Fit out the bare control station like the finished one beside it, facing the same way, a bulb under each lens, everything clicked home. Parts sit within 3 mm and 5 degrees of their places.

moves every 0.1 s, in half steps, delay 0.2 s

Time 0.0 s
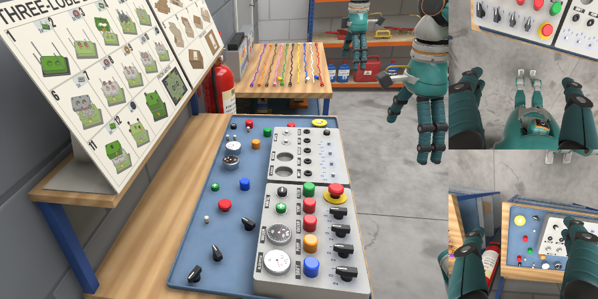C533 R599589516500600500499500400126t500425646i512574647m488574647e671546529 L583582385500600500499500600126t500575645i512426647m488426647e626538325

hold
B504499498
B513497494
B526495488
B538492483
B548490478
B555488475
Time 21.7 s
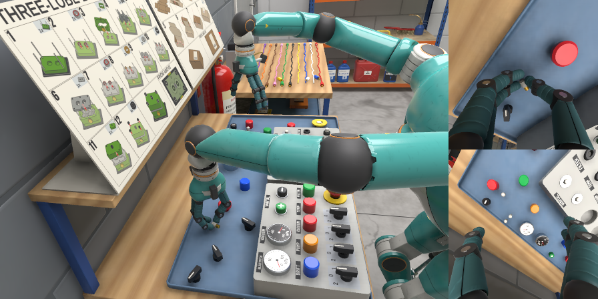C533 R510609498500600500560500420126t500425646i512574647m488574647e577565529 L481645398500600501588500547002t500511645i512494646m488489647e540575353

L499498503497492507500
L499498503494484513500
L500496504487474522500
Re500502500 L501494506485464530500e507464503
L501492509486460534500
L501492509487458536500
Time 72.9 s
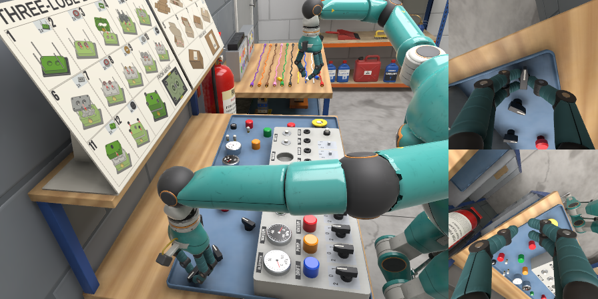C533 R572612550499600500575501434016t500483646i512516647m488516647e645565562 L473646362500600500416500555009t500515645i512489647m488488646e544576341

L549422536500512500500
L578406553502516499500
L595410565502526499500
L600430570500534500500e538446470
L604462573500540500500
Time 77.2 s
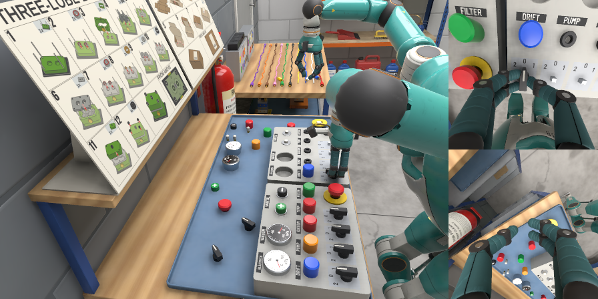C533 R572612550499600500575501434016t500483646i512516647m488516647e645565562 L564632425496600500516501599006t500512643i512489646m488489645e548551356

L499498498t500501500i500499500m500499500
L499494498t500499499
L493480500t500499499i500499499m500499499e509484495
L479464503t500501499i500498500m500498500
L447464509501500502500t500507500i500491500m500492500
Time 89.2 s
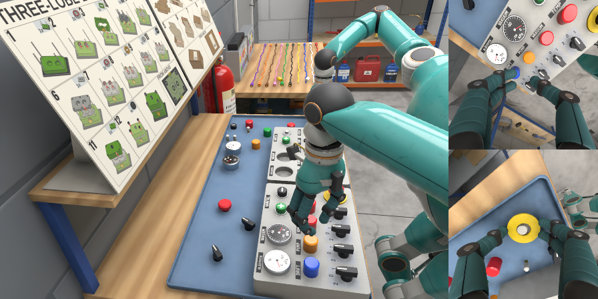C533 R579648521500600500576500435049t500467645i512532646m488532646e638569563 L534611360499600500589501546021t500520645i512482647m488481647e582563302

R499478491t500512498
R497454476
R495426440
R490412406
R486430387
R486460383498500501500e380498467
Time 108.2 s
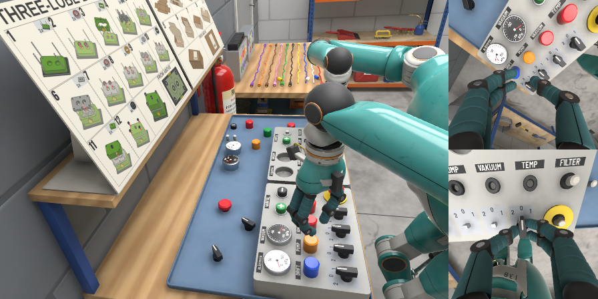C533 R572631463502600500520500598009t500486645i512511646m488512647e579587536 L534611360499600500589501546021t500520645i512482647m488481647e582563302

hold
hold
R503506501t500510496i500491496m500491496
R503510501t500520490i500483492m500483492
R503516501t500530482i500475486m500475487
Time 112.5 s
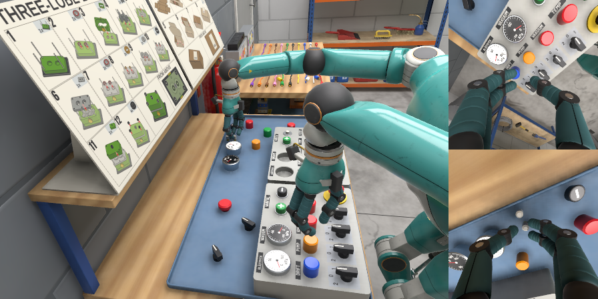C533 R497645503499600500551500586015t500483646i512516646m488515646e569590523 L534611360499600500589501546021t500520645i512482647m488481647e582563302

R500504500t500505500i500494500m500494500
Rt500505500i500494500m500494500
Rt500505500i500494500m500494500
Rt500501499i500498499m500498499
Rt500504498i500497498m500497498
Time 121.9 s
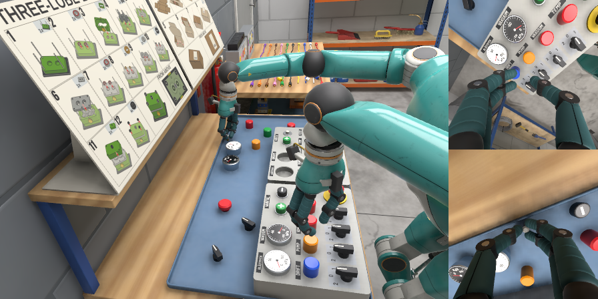C533 R491646504490599502551503586002t500491646i512511647m488509647e569592522 L534611359499600500589501546021t500520645i512482647m488481647e582563302

Rt500506498
Ri500497499
R503500498t500504499m500497499
R518490487
R537474473
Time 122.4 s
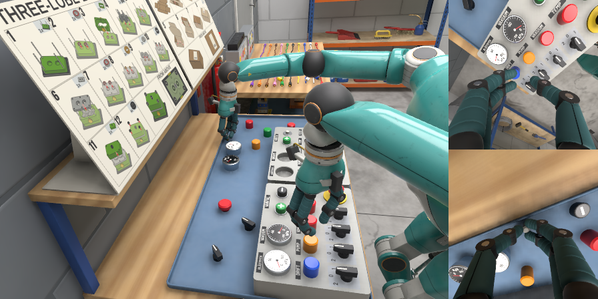C533 R491646504490599502552503586001t500492645i512511646m488509647e569592522 L534611359499600500589501546021t500520645i512482647m488481647e582563302

R563452453
R586436434
R596426426501500497500
R597426425500500496500
R597438425500500496500
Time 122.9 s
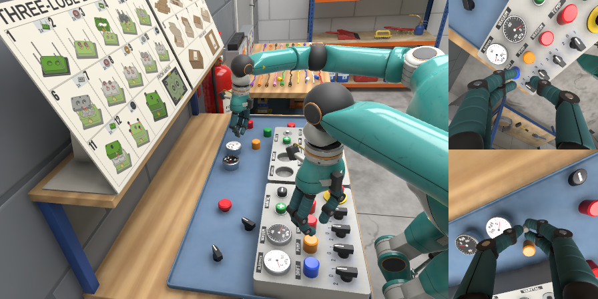C533 R504637494489599502551504586001t500492646i512511647m488509647e574588530 L534611360499600500589501546021t500520645i512482647m488481647e582563302

R599458424501500495500e501472497
R599480424e502460496
R599500424499500494500e496474489
R597516425499500494500e488498484
R591526427e481504472
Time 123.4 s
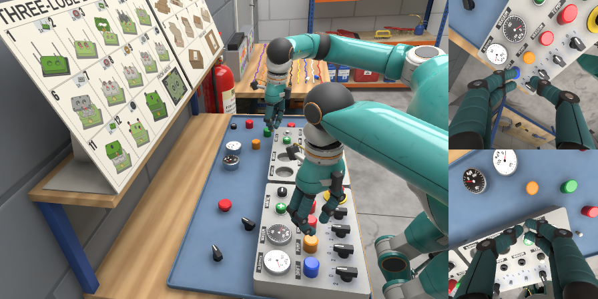C533 R531623473491600503552502586001t500492646i512511647m488509647e576579532 L534611359499600500589501546021t500520645i512482647m488481647e582563302

R571522443e484506477
R547514462
R524512481
R506510494
hold
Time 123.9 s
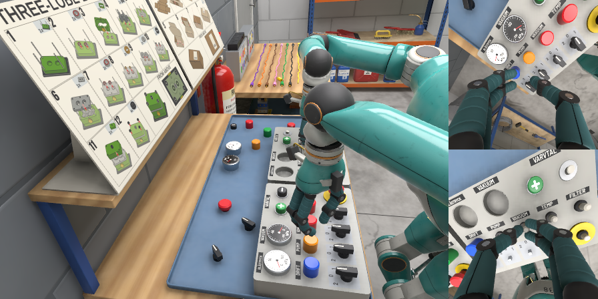C533 R553628456493600503552501586001t500492646i512511647m488509647e573579527 L534611359499600500589501546021t500520645i512482647m488481647e582563302

hold
hold
R499502498502500499500
R499504498504502500500
R501506497
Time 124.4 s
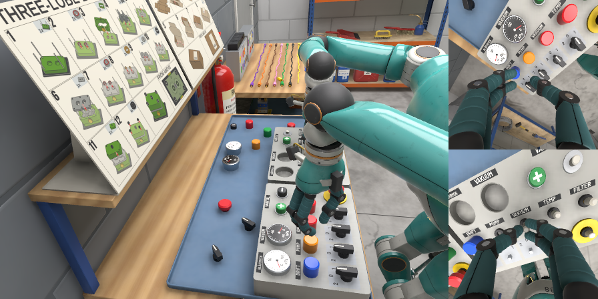C533 R553629455494600503552501586001t500492646i512511647m488509647e572580526 L534611360499600500589501546021t500520645i512482647m488481647e582563302

R501508497
R500510500
R498510501
hold
hold
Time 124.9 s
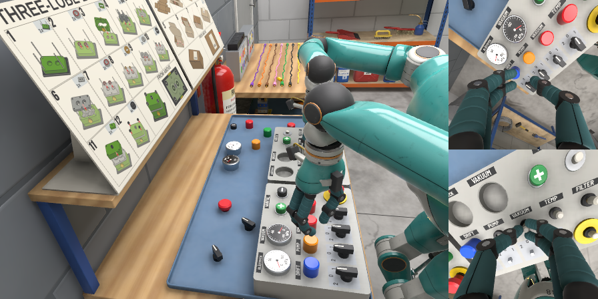C533 R553631455494600505552499585001t500492646i512511647m488509647e571581525 L534611360499600500589501546021t500520645i512482647m488481647e582563302

Rt500502499
Rt500501500i500499500m500499500
Rt500499500i500501500m500501500
Rt500498500i500502500m500502500
Rt500496500i500504500m500504500
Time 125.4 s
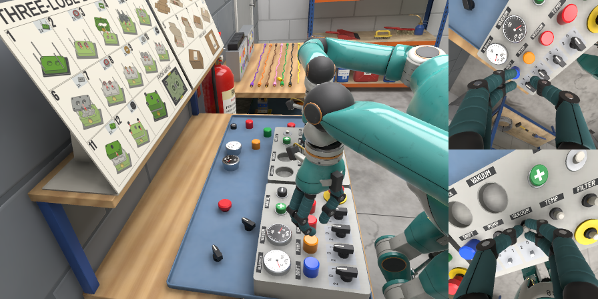C533 R553632455494600505552499585002t500491646i512511647m488509647e571581525 L534611360499600500589501546021t500520645i512482647m488481647e582563302

Rt500495500i500505500m500505500
Rt500494500i500506500m500506500
Ri500504500m500504500
Ri500499500m500501500
hold
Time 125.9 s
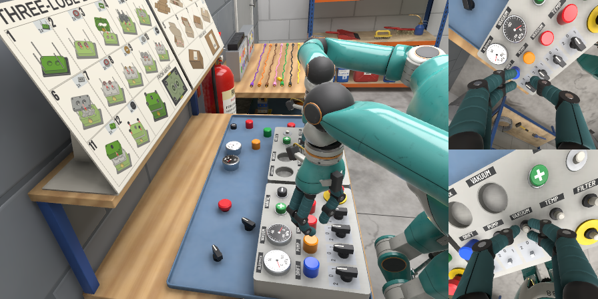C533 R553632455494600505552499585013t500485646i512517647m488515647e571581525 L534611359499600500589501546021t500520645i512482647m488481647e582563302

R501498502
R501488502
R503478505499500498500
R507482512497500495500
R510490520493500492500
R510496520493500492500
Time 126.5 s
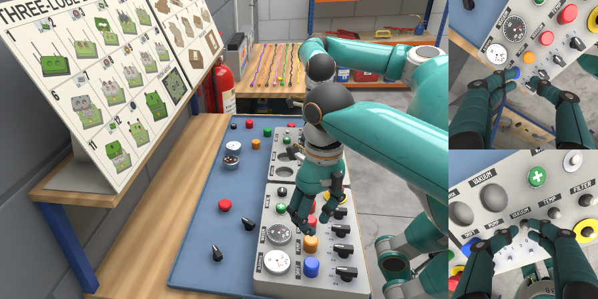C533 R553629455495600504552499585014t500484646i512515647m488515647e572580526 L534611359499600500589501546021t500520645i512482647m488481647e582563302

R508500516494500494500
R502504508
R501508502
R500514500
R500522500
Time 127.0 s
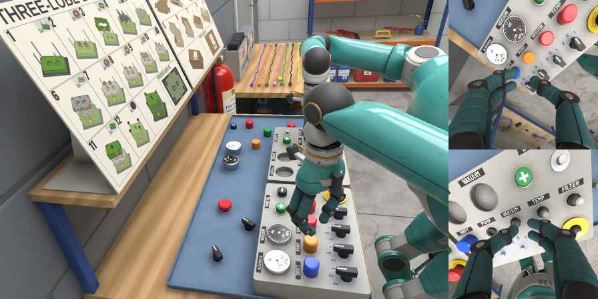C533 R556628460500600499552501585014t500484646i512515647m488515647e575581531 L534611360499600500589501546021t500520645i512482647m488481647e582563302

R501528502
R502532503
R501532506t500495503
R502530508504500495500
Rt500493504
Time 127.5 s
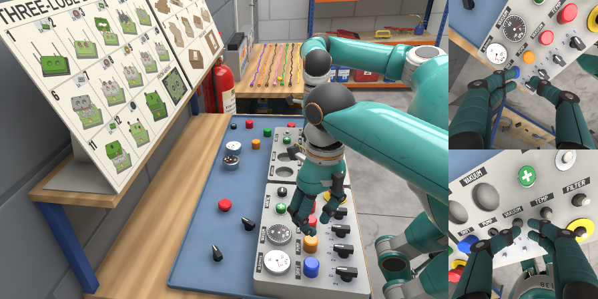C533 R555629459498600498552503585010t500488643i512515647m488515647e575582532 L535611359499600500589501546021t500520645i512482647m488481647e582563302

Rt500492505
R504526507t500491505
R504510507
R502492508t500485505i500505500m500505500
R496486509t500480503i500510500m500510500
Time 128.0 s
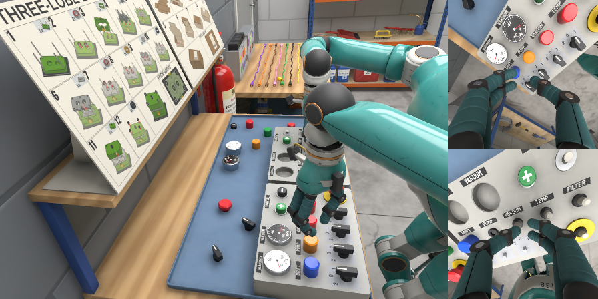C533 R555629459498600498552503585012t500486644i512515647m488515647e576582532 L535611359499600500589501546021t500520645i512482647m488481647e582563302

R489486516
R474492541t500497498
R457498568t500504498
R444504585t500506498
R439510593t500504499e534502538
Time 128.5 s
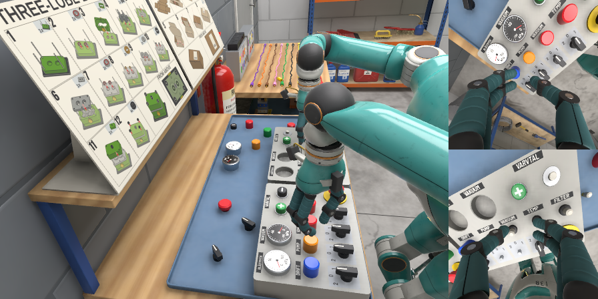C533 R551627466500600499552501585039t500469647i512524647m488524647e578581534 L534611359499600500589501546021t500520645i512482647m488481647e582563302

R438516595e532504534
R438522595e529506529
R438528595501498502500
R438530595
R438534595
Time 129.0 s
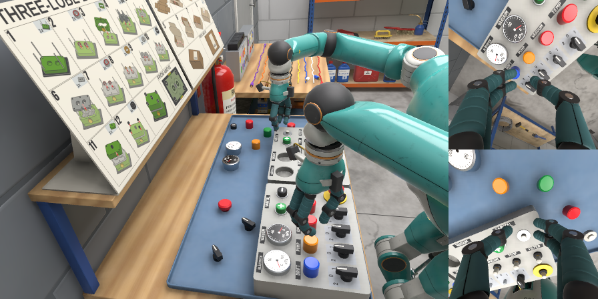C533 R535630492500600499552501585034t500474645i512525647m488525647e587582544 L534611359499600500589501546021t500520645i512482647m488481647e582563302

R438528595
R439524593
R442520586
R456514566
R472508543
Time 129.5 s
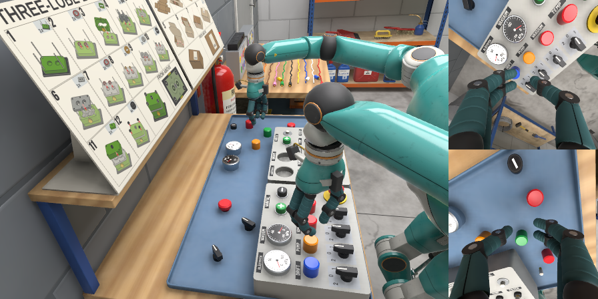C533 R518638519500600499552500586034t500474645i512525647m488525647e588586546 L534611360499600500589501546021t500520645i512482647m488481647e582563302

R486502520
hold
R499500498
hold
hold
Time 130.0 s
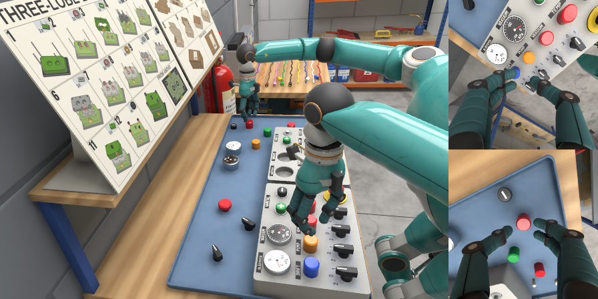C533 R513640527500600500551500586034t500474645i512525647m488525647e586587544 L534611359499600500589501546021t500520645i512482647m488481647e582563302

hold
R500514500
R499528498
R499530498502500499500
R500524500t500504500i500496500m500496500
R500518500t500505500i500495500m500495500
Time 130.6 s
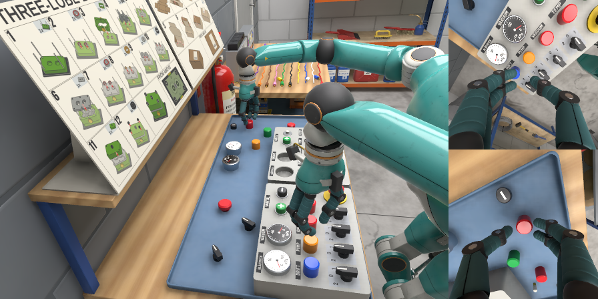C533 R512644527500600500551500586034t500474645i512525647m488525647e586588544 L534611360499600500589501546021t500520645i512482647m488481647e582563302

R500510500t500505500i500495500m500495500
R500504500t500505500i500495500m500495500
Rt500505500i500495500m500495500
Rt500500499i500499500m500495500
Rt500503499i500498499m500498499
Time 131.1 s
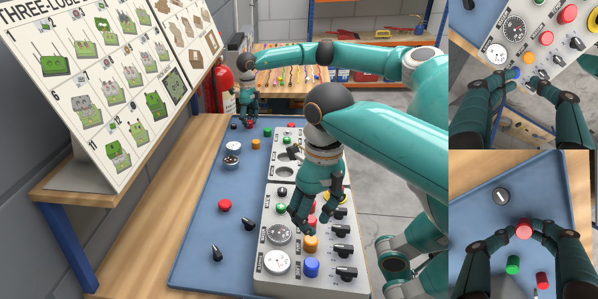C533 R512647527500600501552499586024t500479646i512520647m488520647e585590543 L534611360499600500589501546021t500520645i512482647m488481647e582563302

Rt500507497i500496498m500496498
Rt500511497i500494498m500495498
Rt500510497m500494498
Ri500494498
R501498497i500493498
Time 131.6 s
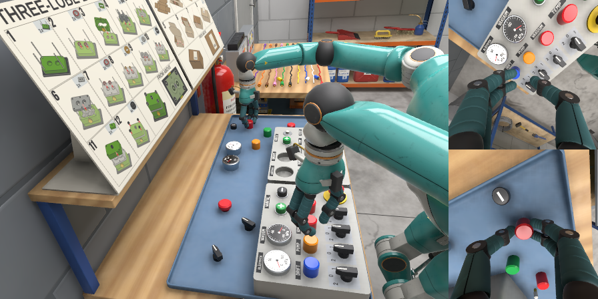C533 R512647527500600501552499586022t500480645i512519646m488519647e585590543 L534611360499600500589501546021t500520645i512482647m488481647e582563302

R512490486500502500500
R525476468500504500500
R544456446500506500500
R560438425500510500500
R568430415500514500500
R570430411499518498500
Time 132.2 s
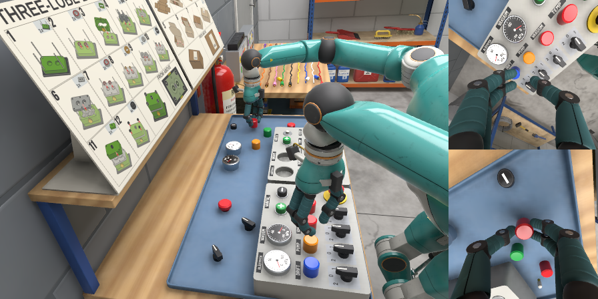C533 R518642520500600501554499584021t500480645i512519646m488519647e588588546 L534611360499600500589501546021t500520645i512482647m488481647e582563302

R569442410499522498500e501468497
R569460410499524498500
R570480411499522498500
R570494411499518498500
R569498412499516498500
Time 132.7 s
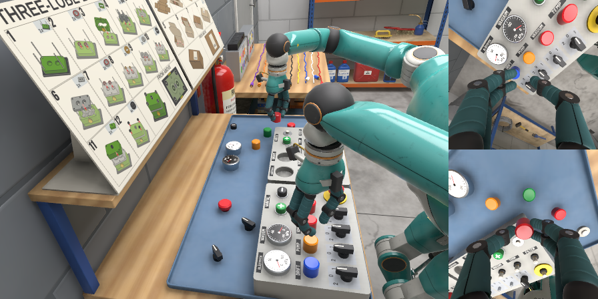C533 R537625495499600501568500573021t500480645i512519646m488519647e590579547 L534611359499600500589500546021t500520645i512482647m488481647e582563302

R563500418499512498500
R548500436499508498500
R531502458499506498500
R515504479
R506506494
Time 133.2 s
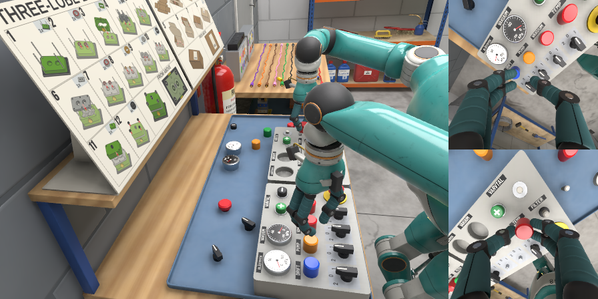C533 R554624473500600501577499564021t500480645i512519646m488519647e583578540 L534611359499600500589501546021t500520645i512482647m488481647e582563302

R500504500
R498502501
hold
hold
R500502500
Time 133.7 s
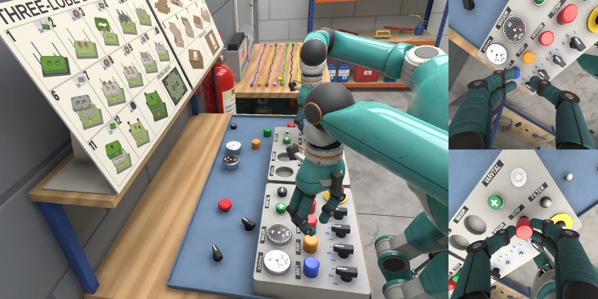C533 R556626470501600500578499563021t500480645i512519646m488519647e582579539 L534611360499600500589501546021t500520645i512482647m488481647e582563302

R502506499501500497500
R502512499
R500520500500500500500
R500522500
R500520500
R499518498
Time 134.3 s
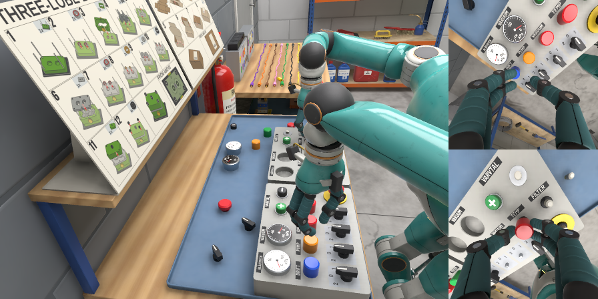C533 R556628470501600501578498563021t500480645i512519646m488519647e582580539 L534611359499600500589501546021t500520645i512482647m488481647e582563302

R499516498
R500510500
hold
hold
R500506500t500517493i500486495m500486495
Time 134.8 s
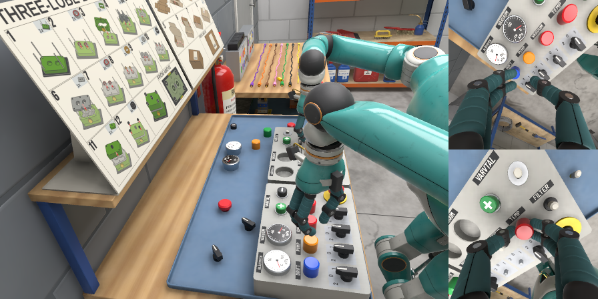C533 R556632470501600501578499563021t500480645i512519646m488519647e582583539 L535611359499600500589501546021t500520645i512482647m488481647e582563302

R500508500t500528486i500477490m500477490
R500514500t500535480i500471487m500471486
R500520500i500471487e501502502
R501526502
R500528500t500534480i500472487m500472487
R500528500
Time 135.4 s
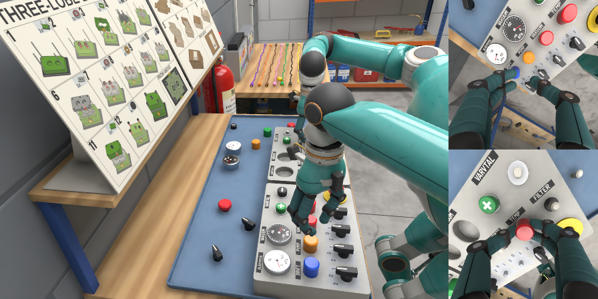C533 R556633470501600501578499563019t500482644i512518646m488518646e582582539 L535611359499600500589501546021t500520645i512482647m488481647e582563302

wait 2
R501512502t500518492i500485495m500485495
R501500502t500499500i500499500m500499500
R501498502t500499500i500501500m500501500
R500496500t500498500i500502500m500502500
R500482500t500498500i500503500m500503500
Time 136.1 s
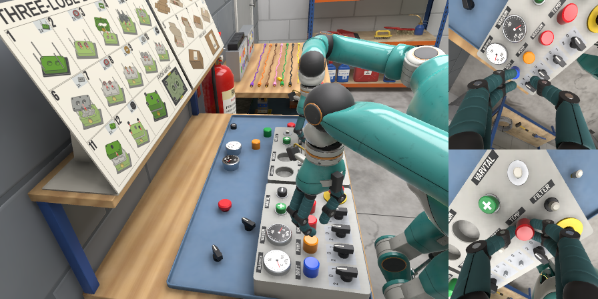C533 R556633470501600501578498563020t500481644i512519645m488518646e582582539 L534611359499600500589500546021t500520645i512482647m488481647e582563302

R496466505
R485454521
R471456541t500499500i500501500m500502500
R453480565t500498500i500502500m500502500
R439508581t500497501i500502501
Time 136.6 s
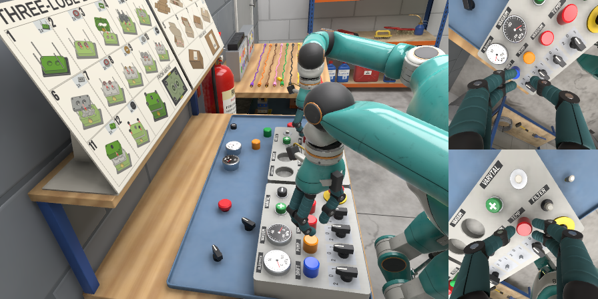C533 R555626472501600501578499563027t500478644i512522646m488522646e583579540 L534611359499600500589501546021t500520645i512482647m488481647e582563302

R434534588499500503500t500497501m500502501
R434550588
R436558587i500501500
R438556584
R452544564
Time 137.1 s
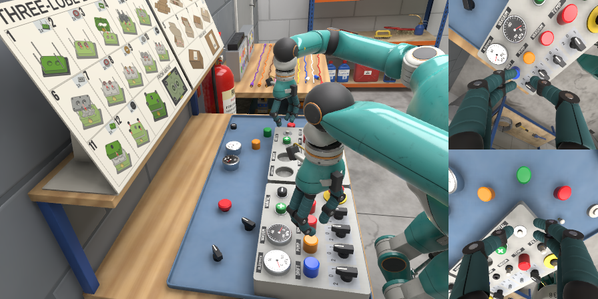C533 R539630494501600500578500563032t500475645i512524647m488525647e590582547 L534611360499600500589501546021t500520645i512482647m488481647e582563302

R470528539499500503500t500499500
R485512518
R497502507501500502500
R500500500
hold
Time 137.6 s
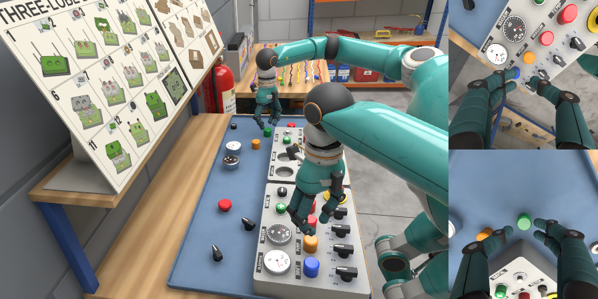C533 R528640509500600500578500563034t500474645i512525646m488525647e591587549 L534611360499600500589501546021t500520645i512482647m488481647e582563302

hold
hold
hold
R501500497
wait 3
R500512500e500498500
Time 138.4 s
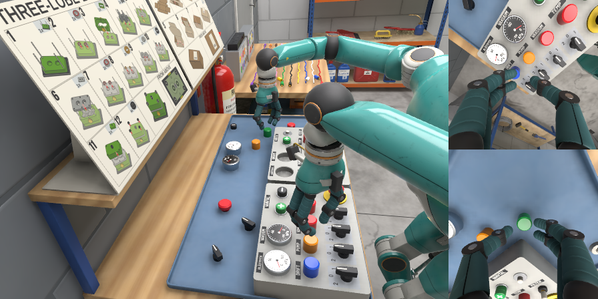C533 R528640509499600500578500563034t500474645i512525646m488525647e591587549 L534611359499600500589501546021t500520645i512482647m488481647e582563302

R498524501
R499528503
R501526502t500503500i500496500m500495499
R500516500t500504500i500495500m500494499
R500508500
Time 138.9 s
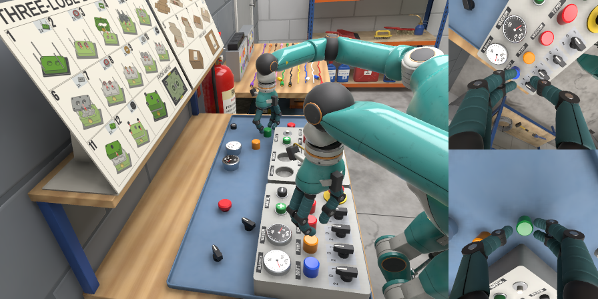C533 R528645509500600500578500563034t500474645i512525646m488525647e591587549 L534611360499600500589501546021t500520645i512482647m488481647e582563302

R500504500t500504500i500495500m500495500
Rt500504500i500495500m500496500
Rt500499500m500496500
Rt500501500i500499500m500499500
Rt500505499i500498499m500498499
